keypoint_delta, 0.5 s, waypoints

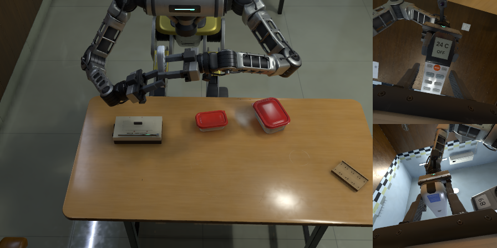R -97 951 988, 88 -46 -4, 5 1 100, 48. L -88 907 988, -98 18 6, -6 1 -100, 66. Base. Camera 1755, -1 77 64, 100 1 0

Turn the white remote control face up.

R499501499500499481502499521 L501500500501500530497501470 B500500500
